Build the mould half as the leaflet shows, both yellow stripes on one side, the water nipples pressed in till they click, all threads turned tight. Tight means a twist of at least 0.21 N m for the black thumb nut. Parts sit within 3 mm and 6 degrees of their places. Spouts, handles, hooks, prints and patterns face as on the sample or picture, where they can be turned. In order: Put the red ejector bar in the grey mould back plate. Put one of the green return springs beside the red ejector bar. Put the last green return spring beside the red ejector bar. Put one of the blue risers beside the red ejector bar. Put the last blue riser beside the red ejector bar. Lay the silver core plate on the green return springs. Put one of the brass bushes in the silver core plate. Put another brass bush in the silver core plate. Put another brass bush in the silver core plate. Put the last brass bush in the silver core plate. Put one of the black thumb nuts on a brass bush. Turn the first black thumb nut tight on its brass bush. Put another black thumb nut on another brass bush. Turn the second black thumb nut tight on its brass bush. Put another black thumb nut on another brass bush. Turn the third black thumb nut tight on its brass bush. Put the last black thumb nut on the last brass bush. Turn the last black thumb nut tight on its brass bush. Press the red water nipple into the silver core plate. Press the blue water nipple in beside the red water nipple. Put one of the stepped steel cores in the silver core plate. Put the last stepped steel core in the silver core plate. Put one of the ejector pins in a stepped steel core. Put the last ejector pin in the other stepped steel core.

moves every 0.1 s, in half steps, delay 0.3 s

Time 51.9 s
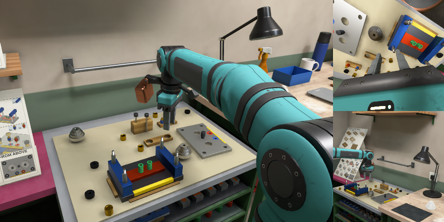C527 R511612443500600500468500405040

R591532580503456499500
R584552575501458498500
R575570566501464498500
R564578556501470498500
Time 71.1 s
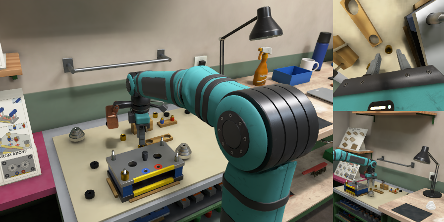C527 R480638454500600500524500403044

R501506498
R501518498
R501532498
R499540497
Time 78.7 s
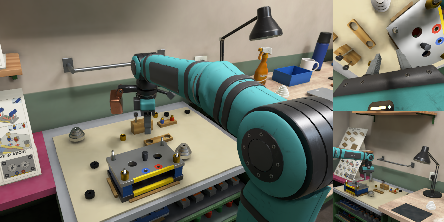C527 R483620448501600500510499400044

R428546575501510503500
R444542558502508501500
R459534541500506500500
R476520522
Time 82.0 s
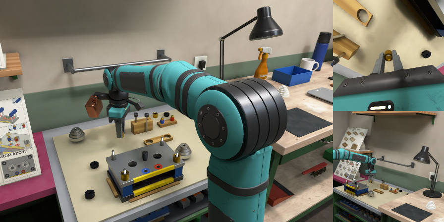C527 R461632452500600500480500402021

R503448380499530502500
R504452387499530502500
R504466407500524500500
R502480430498518499500
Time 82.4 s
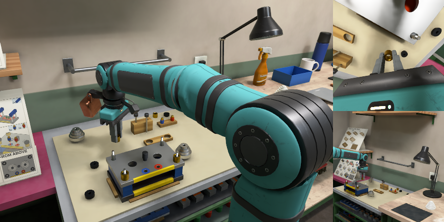C527 R461622430500600500461501408021

R500494458498510499500
R501502478
R502502492500502500500
hold
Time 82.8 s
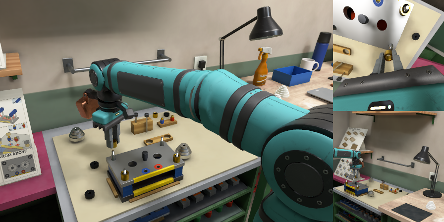C527 R461618416500600500450500414021

hold
hold
hold
hold
R503498499
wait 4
R503502499
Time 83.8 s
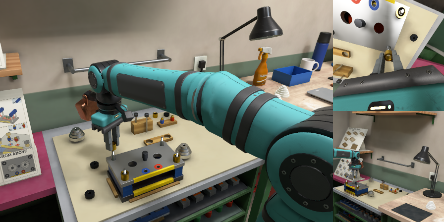C527 R462619415500600500449500414021

R504506497
R504510497
R501510498
R501512498
R501512498
R501512498
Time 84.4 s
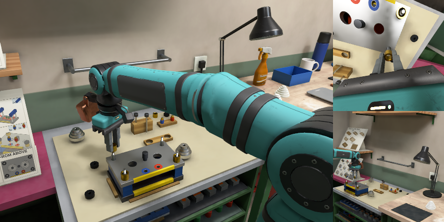C527 R462620415500600500449500414021

R501510498
R501510498
R501510498
R501512498
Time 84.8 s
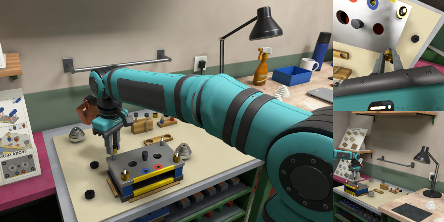C527 R462623415500600500449500414021

R503512499
R503512499
R503512499
R501512498
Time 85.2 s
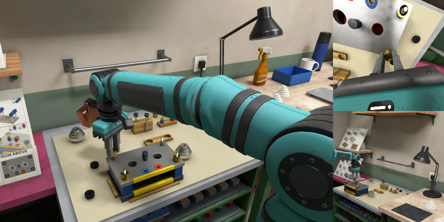C527 R462625415501600500449500414021

R501510498
R501508498
R501508498500500500513
hold
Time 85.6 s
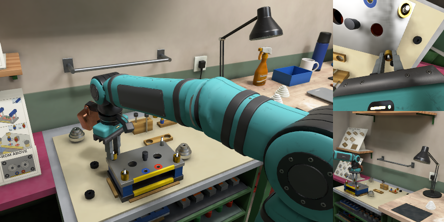C527 R462628415500600500449500414021

hold
hold
hold
hold
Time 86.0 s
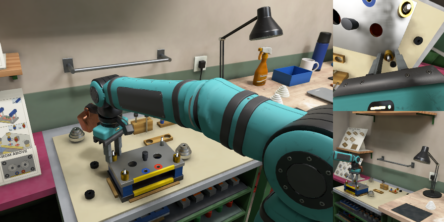C527 R462629415501600500449500414034

R503482499
R503464504
R513446519502504501500
R527442541502506501510
R546454572503510499500
R559470596504512497500
R568484611504512497500
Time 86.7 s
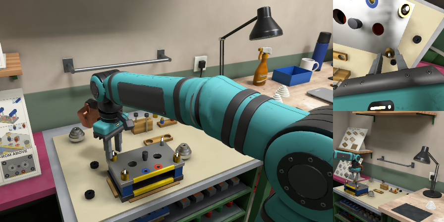C527 R463623417500600500448500415034

R570490614506512496500
R569496616506512496500
R567502617505510498500
R564510618505506498500
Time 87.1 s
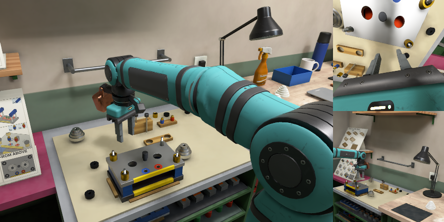C527 R473618434501600502442502418044

R562516619
R558524617504502500500
R555530618504500500500
R553534618504498500500
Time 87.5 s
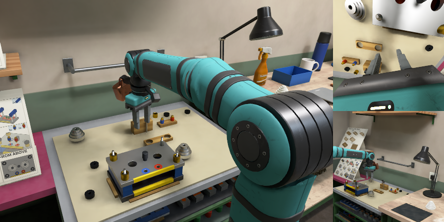C527 R485619456502600504438505422044

R552536617504496500500
R552536617504496502500
R552536617504496502500
R552536617
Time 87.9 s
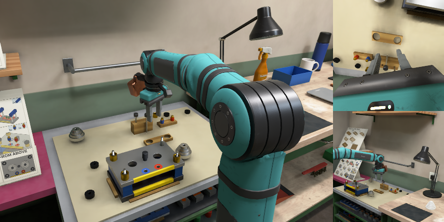C527 R495624477502600506438506422044

R547534617505500503500
R534534617507506503500
R517534616508516506500
R485526594508526511500
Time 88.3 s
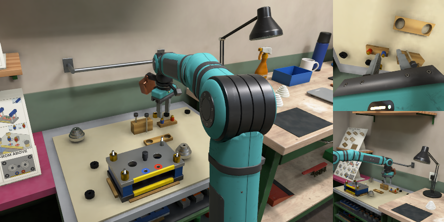C527 R504631499500600507439506421044

R460518567509536513500
R442506539508540515500
R436502523508540515500
R444500516507534514500
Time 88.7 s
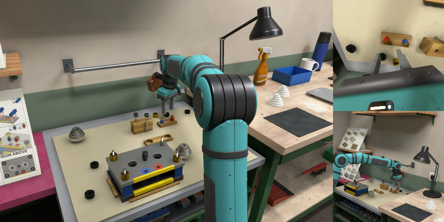C527 R506637519497599511431506428044

R456500510504526511500
R473498505501516507500
R486498502
R494496499501502503500
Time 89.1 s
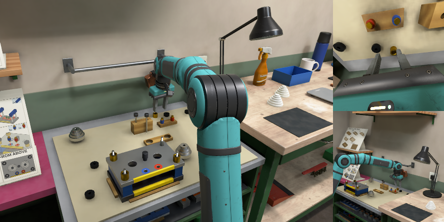C527 R495638524491598517415502447044

hold
R500496496502500501500
hold
hold
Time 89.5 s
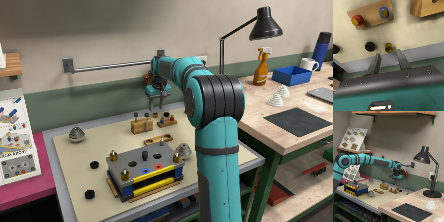C527 R492639525490598518413500451044

R501496498
hold
hold
R499496497
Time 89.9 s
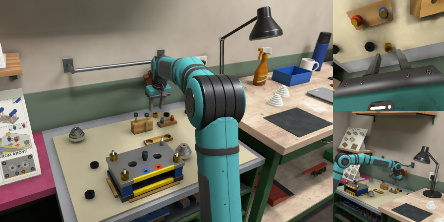C527 R492638524490598518413500451044

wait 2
R499506497
R499516497
R499532497
R502540496
R502536496
R501522498
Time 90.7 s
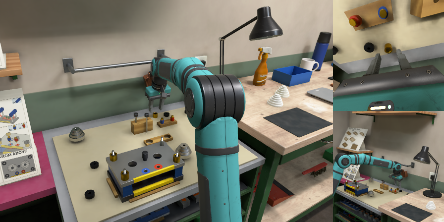C527 R492641524490598518413500451044

R499510497
hold
hold
R501496498500500500460
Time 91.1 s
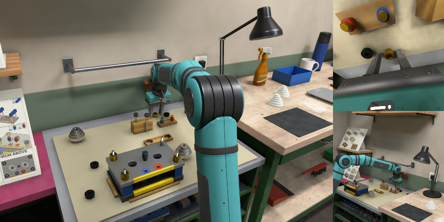C527 R492647524490598518413500451044

R501496498500500500460
R501496498500500500468
hold
hold
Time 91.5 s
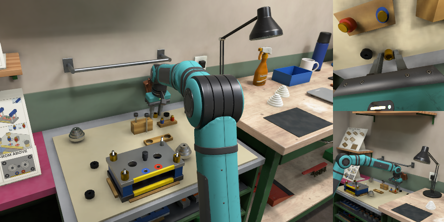C527 R492647524490598518413500451022

hold
R500482496
R500468491
R498454462496504503500
R497450426493504506500
R505448399494492504500
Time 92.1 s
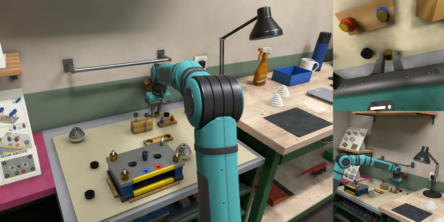C527 R492645524490598518413500451021

R516446386498478499500
R525450384502466496500
R527450385503460495500
R531452386503458495500
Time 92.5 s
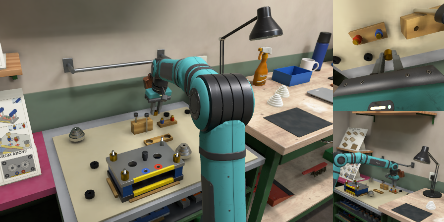C527 R493637509487598515415497448021

R531452386504456495500
R531452386505456494500
R531452386505456494500
R531452386505458494500
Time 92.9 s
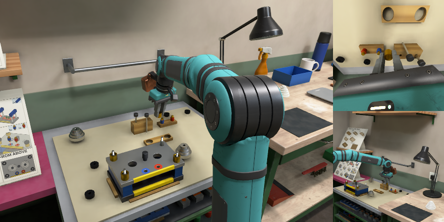C527 R498628489487598514431501428021

R530454384504458495500
R521460380502460496500
R509470376498466499500
R493484378494474504500
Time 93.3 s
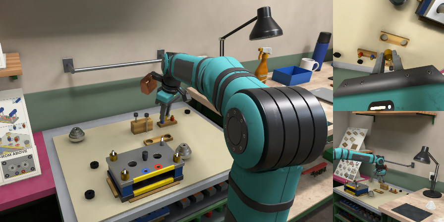C527 R504620468487598514453506412021

R482496386492482507500
R478504410492488507500
R479506435493494506500
R485506462494498504500
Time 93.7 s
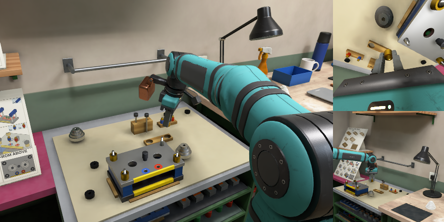C527 R504617447483598510470504405021

R490502478
R496500489
hold
hold
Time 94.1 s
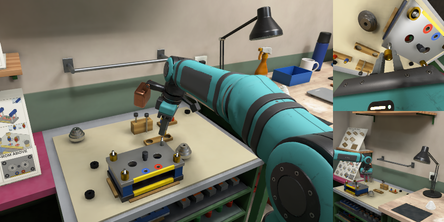C527 R501618438480598506473500404021

hold
R501500498
R501502498
R501506498
R501508498
R501510498
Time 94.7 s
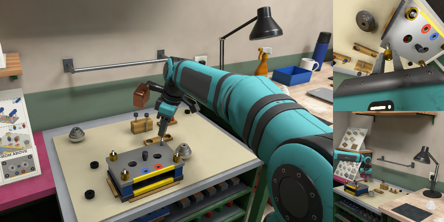C527 R500618437480598506473500404021

R501510498
R501510498
R501510498
R501510498
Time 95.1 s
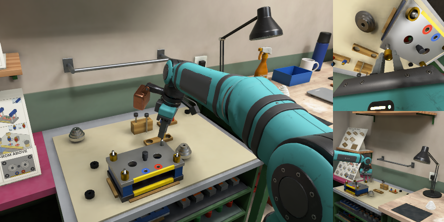C527 R500620438480598506473500404021

R501510498
R501510498
R501510498
R501510498
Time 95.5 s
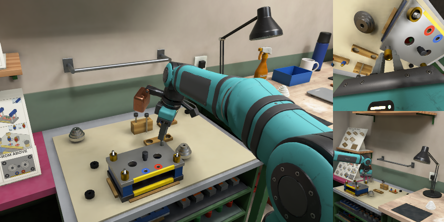C527 R500623438480598506473500404021

R501510498
R502510496
R502510496
R501510498
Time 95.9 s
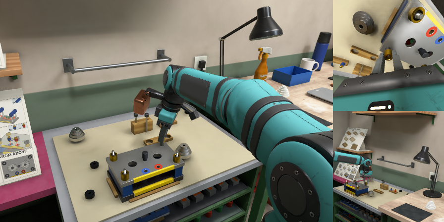C527 R500625438480598506473500404021

R501510498
R501508498
R501506498
R501504498500500500513
